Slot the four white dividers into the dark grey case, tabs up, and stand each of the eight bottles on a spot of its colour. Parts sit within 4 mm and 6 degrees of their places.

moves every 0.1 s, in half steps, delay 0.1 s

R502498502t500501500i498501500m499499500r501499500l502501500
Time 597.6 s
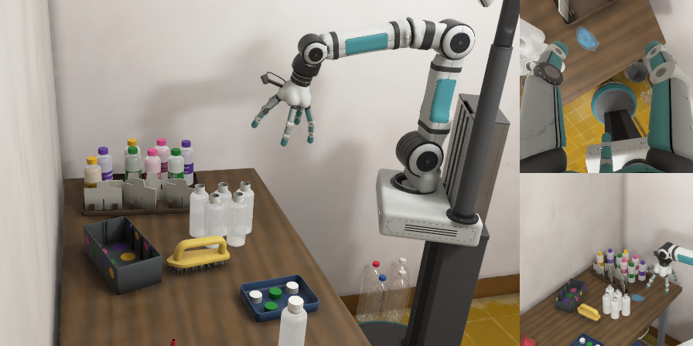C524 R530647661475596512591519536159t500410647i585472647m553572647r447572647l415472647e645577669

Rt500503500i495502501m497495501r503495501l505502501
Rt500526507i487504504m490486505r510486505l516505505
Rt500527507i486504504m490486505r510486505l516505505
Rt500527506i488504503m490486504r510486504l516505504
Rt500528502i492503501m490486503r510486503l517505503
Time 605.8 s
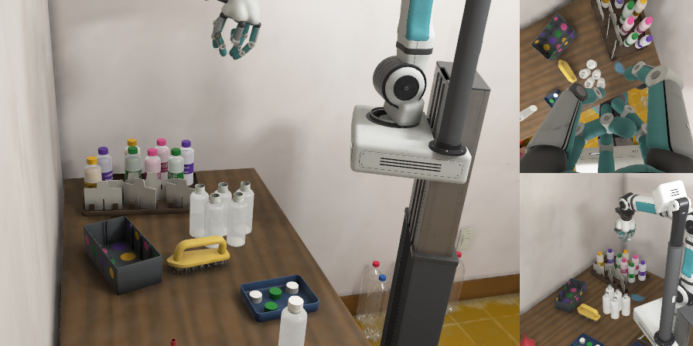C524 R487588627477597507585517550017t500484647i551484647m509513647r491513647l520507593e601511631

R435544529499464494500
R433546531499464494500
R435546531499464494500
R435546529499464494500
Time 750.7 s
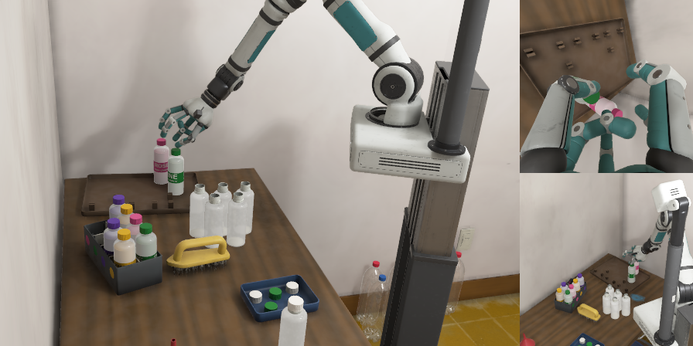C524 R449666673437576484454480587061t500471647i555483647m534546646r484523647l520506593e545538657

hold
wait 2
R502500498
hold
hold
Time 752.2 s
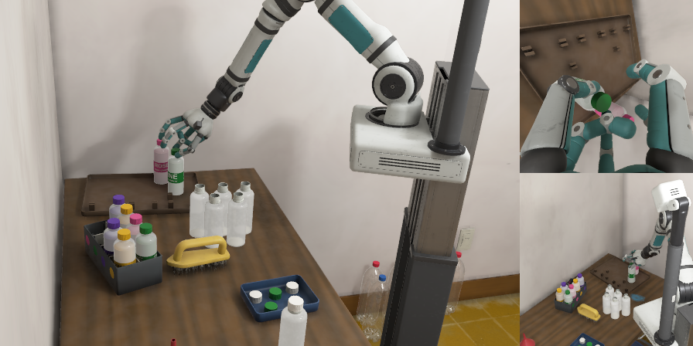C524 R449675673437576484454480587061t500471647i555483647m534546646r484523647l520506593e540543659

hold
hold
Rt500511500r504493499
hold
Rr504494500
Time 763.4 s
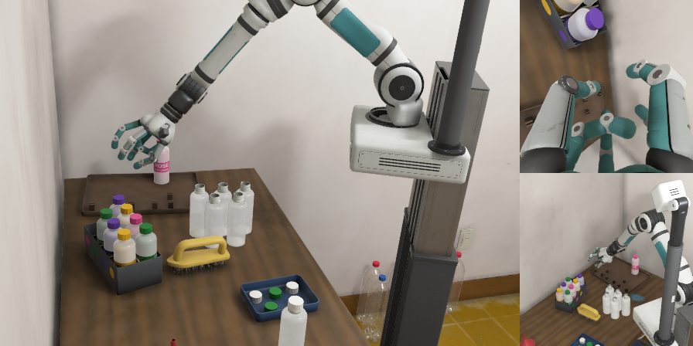C524 R427662626439575474438474574061t500472646i555483647m534546646r483523647l520506593e536541636

R513496605498516500500
R513498605498518498500
R513498605498516498500
R513498605498516500500
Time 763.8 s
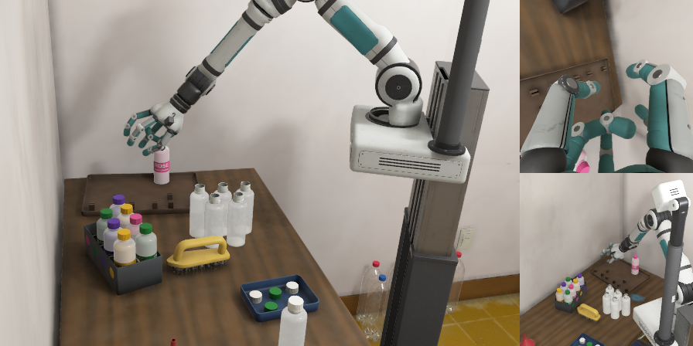C524 R430662649437575480447476581061t500472646i555483647m534546646r483523647l520506593e538541646

R513496605498516500500
R513496605498516498500
R513498605498516498500
R514500601500516500500
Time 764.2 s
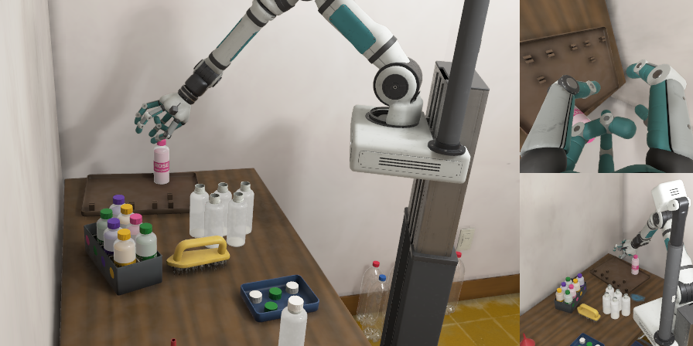C524 R433662672436575487457478588061t500472646i555483647m534546646r483523647l520506593e540542655

R514500597500516500500
R513508581498512500500
R509516562498510500500
R505520537
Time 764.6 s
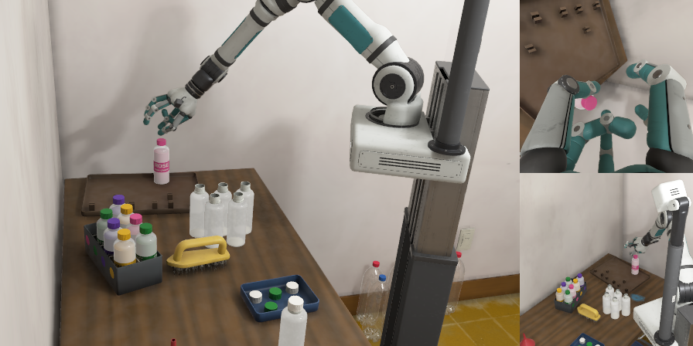C524 R435664691435575492466480592061t500472646i555483647m534546646r483523647l520506593e541545662

R502516516
R503510505
hold
hold
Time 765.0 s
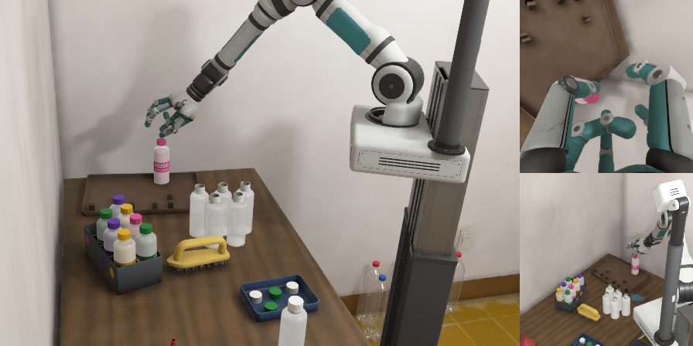C524 R435667692435575492466480592061t500472646i555483647m534546646r483523647l520506593e540546664

hold
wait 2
R500498498
R501498496
hold
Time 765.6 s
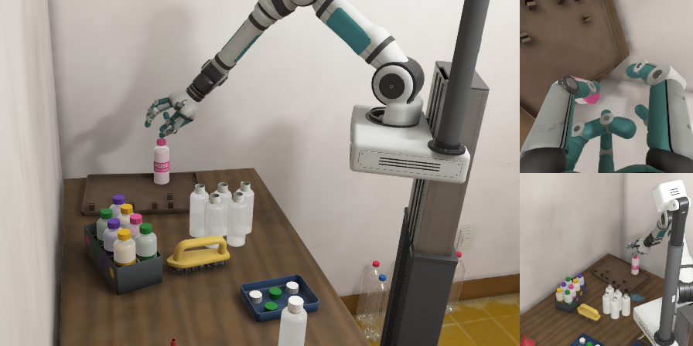C524 R435666692435575493466479592061t500472646i555483647m534546646r483523647l520506593e540546664

hold
hold
R502506500
R502516500
R502530500
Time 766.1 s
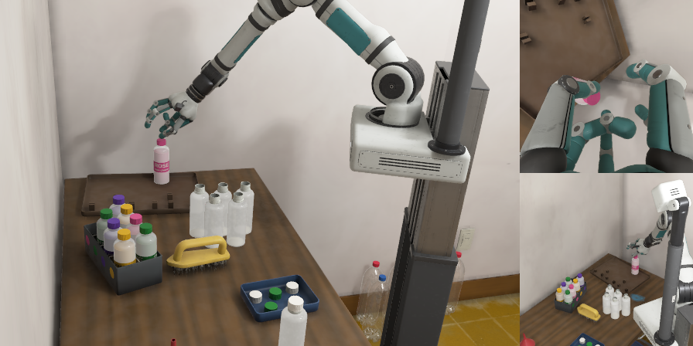C524 R435668692435575493466479592061t500472646i555483647m534546646r483523647l520506593e539548664

R504536501
R504530501
R502520500
hold
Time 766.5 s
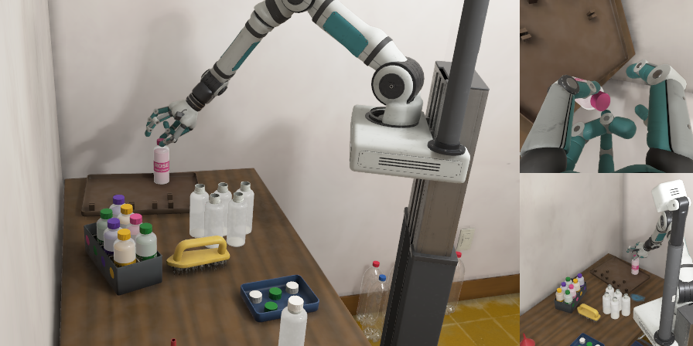C524 R435675692435575492466480592061t500472646i555483647m534546646r483523647l520506593e536552665

hold
hold
Rt500510500r505493499
hold
hold
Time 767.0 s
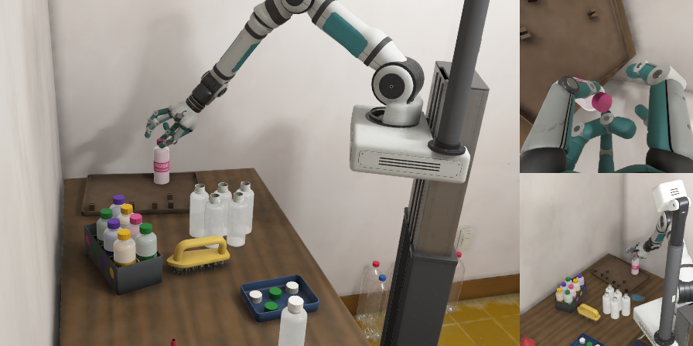C524 R435675692435575493466479592056t500476647i555483647m534546646r485521647l520506593e536552665

Rt500505500r502497500
Rt500506499r503495500
Rt500508498r504493499
Rt500509496r505491497
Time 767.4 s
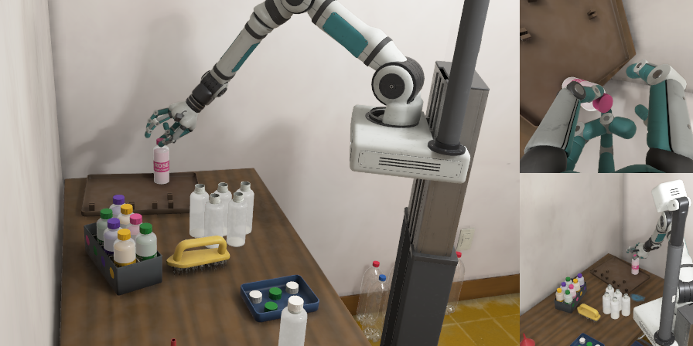C524 R435675692435575493466479592051t500481648i555483647m534546646r487519648l520506593e536552665

Rr506488494
Rt500508494r505486493
Rt500507494r503485493
hold
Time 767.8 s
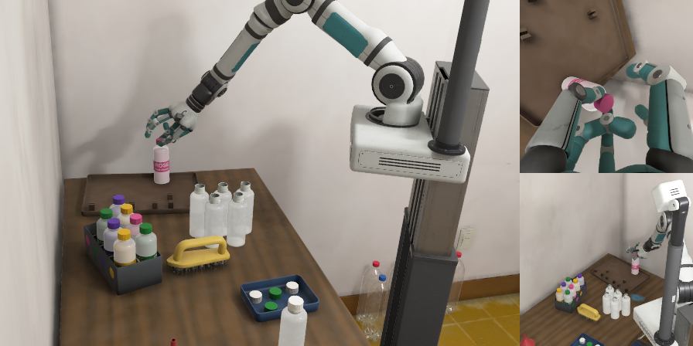C524 R435675692435575493466479592050t500482647i555483647m534546646r488519648l520506593e536552665

hold
R502490500
R502482500
R502468498
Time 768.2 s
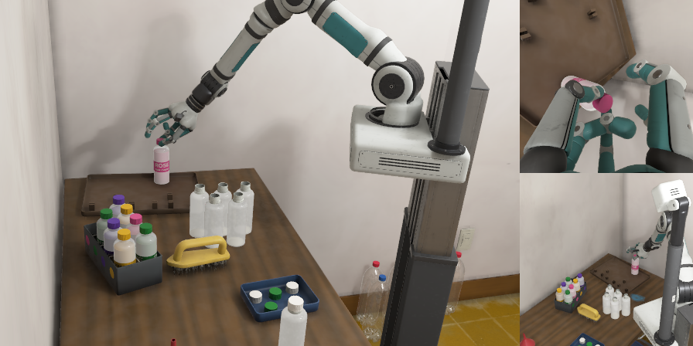C524 R435674692435575493466479592051t500481646i555483647m534546646r486517648l520506593e537551665

R504458499
R504462499
R504474501
R502486500
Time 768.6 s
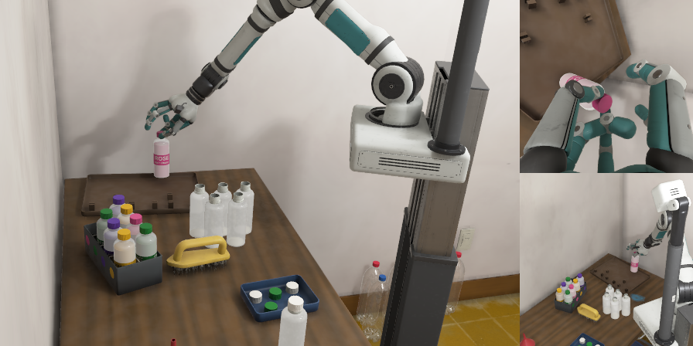C524 R435667692435575493466479592051t500481646i555483647m534546646r486517648l520506593e539547664

hold
hold
hold
R501494492
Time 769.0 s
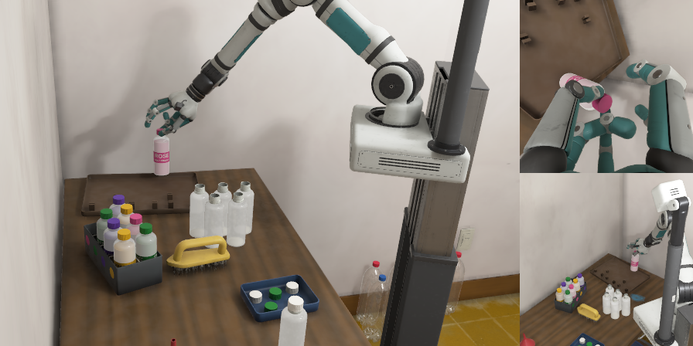C524 R435667692435575493466479592051t500481646i555483647m534546646r486517648l520506593e540546663

R500492484500498500500
R498486469500496500500
R494482455502492502500
R491476436502490502500
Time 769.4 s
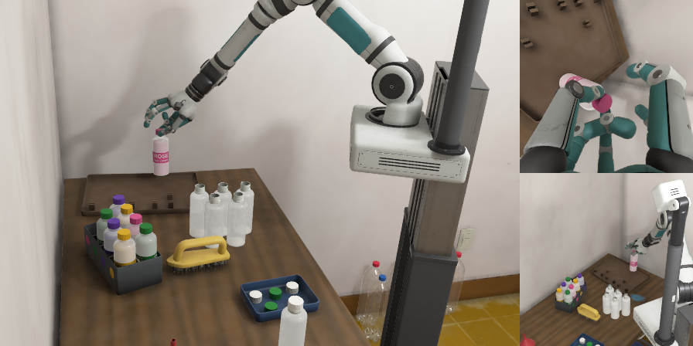C524 R434665687435575491464479591051t500481646i555483647m534546646r486517648l520506593e540545660

R489472424502488500500
R485466411502484500500
R483466405502484500500
R484464401502484502500
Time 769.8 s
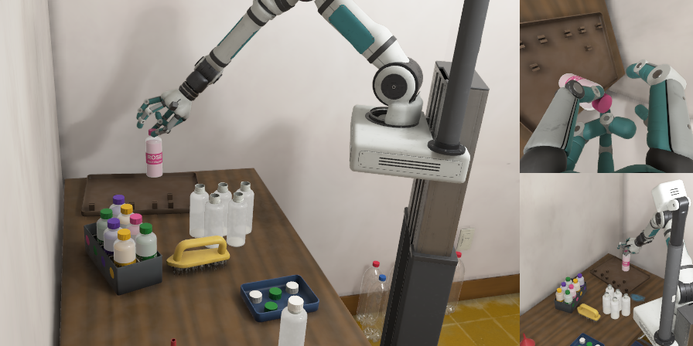C524 R430659669435575486455477586051t500481646i555483647m534546646r485517648l520506593e540540652

R486464401502482502500
R486464403500482500500
R483464405500484500500
R484462403502484502500
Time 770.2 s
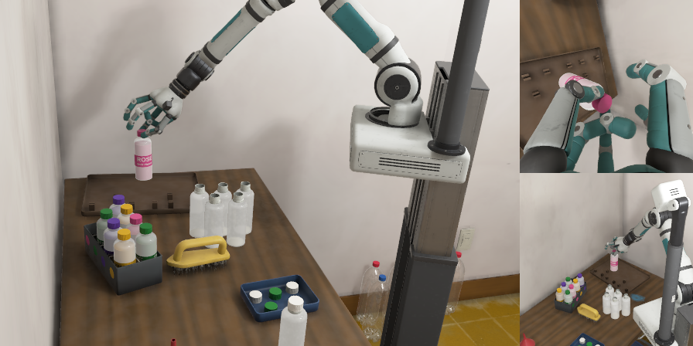C524 R426652648437575479445476580051t500481646i555483647m534546646r485517648l520506593e541537643

R484464403502482502500
R484464403502482502500
R483462405502484502500
R485462405502484502500
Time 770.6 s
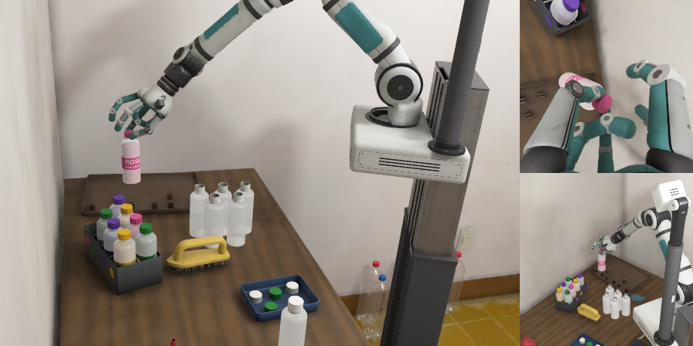C524 R421644623440575472434473571051t500481646i555483647m534546646r485517648l520506593e541536635

R483462405500484502500
R484466403500482502500
R483468405502482502500
R485472407502484502500
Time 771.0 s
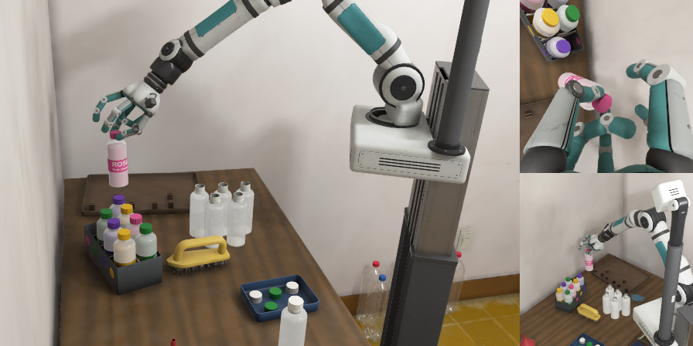C524 R417638604442574466427472563051t500481646i555483647m534546646r485517648l520506593e540537628

R487480409500484502500
R487492421500486502500
R491504436500490502500
R494518457500492502500
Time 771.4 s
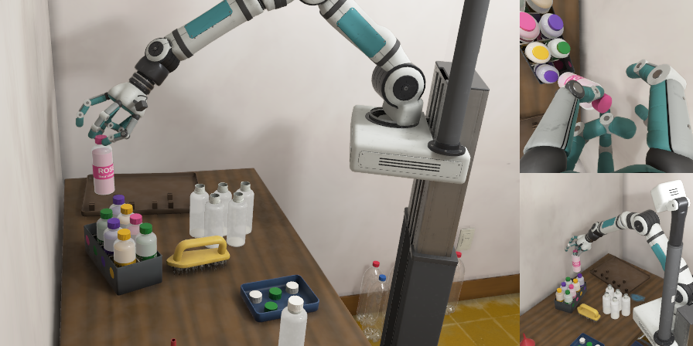C524 R413635585445574461421471554051t500481646i555483647m534546646r485517648l520506593e537541621

R498524471500494502500
R500522488
R503516496
hold
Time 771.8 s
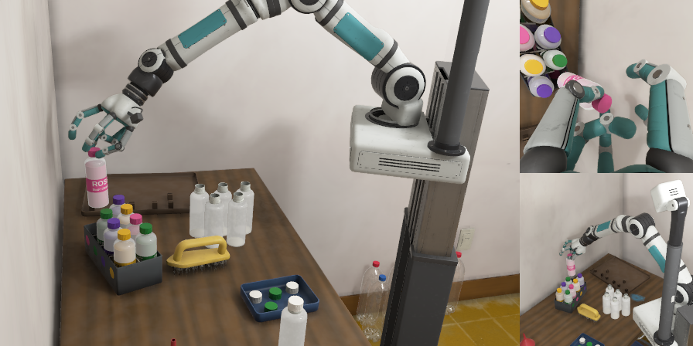C524 R412641579446574459420470552051t500481646i555483647m534546646r485517648l520506593e534545619

R504500503
hold
hold
hold
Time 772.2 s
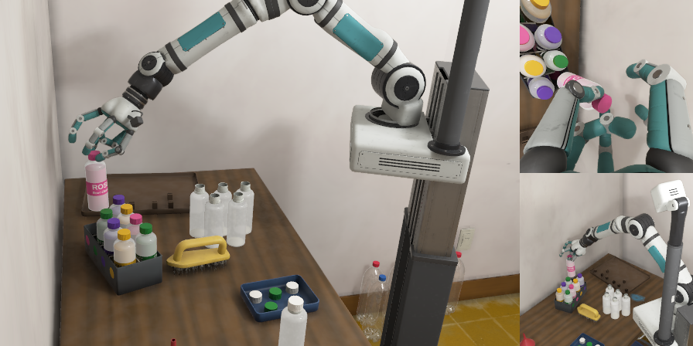C524 R412641579446574459420470552051t500481646i555483647m534546646r485517648l520506593e534545619

hold
hold
R505494505
hold
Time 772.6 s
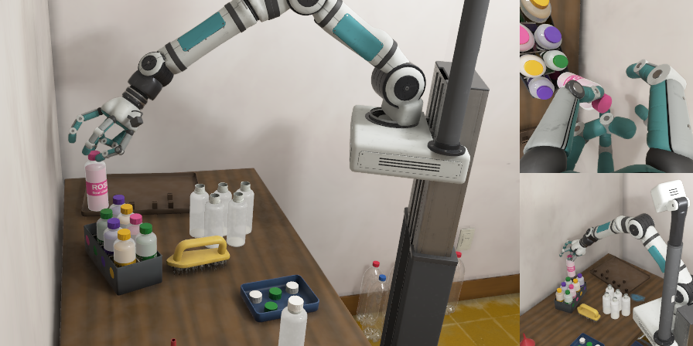C524 R412641579446574459420470552051t500481646i555483647m534546646r485517648l520506593e534545620

hold
hold
R504506501502500502500
R504516501504498503500
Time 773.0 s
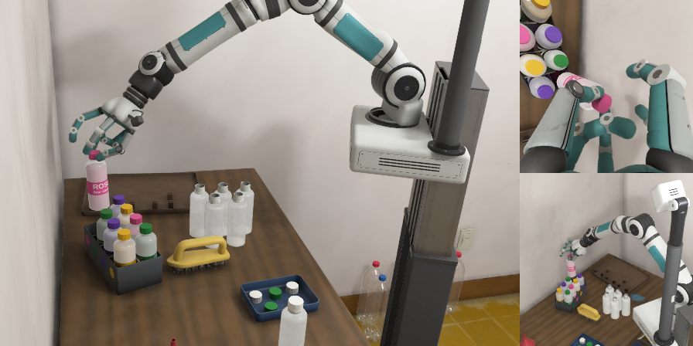C524 R412641579446574459420470552051t500481646i555483647m534546646r485517648l520506593e534545619

R504534501504498503500
R504546503
R504550503502500502500
R504542503
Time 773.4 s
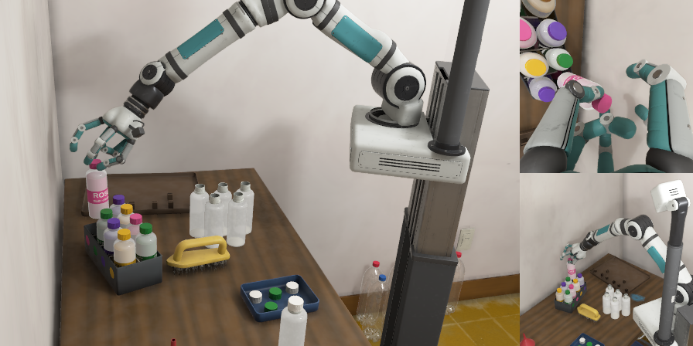C524 R412650579445574460420467550051t500481646i555483647m534546646r485517648l520506593e531549618

R504536503
R504528503
R504526503
R504528503
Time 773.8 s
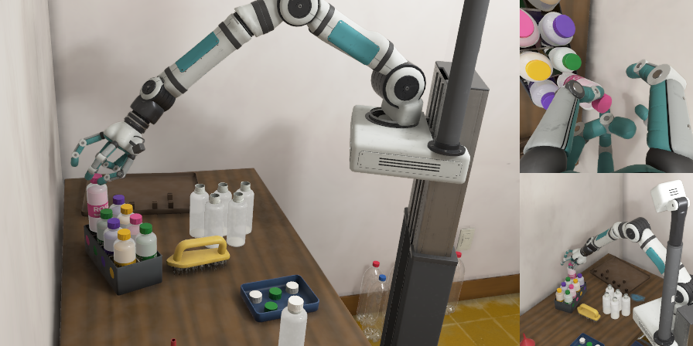C524 R412659579445574461420467550051t500481646i555483647m534546646r485517648l520506593e528553618

R504540503
R504550503
R504552503
R504544503
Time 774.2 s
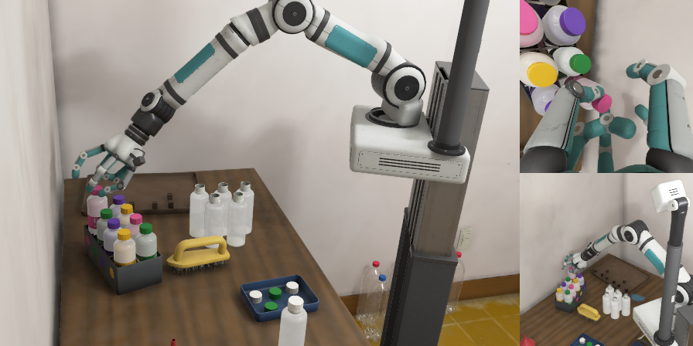C524 R412669579445574461420467550051t500481646i555483647m534546646r485517648l520506593e525559617

R504530503
R504518503
R504506503
hold
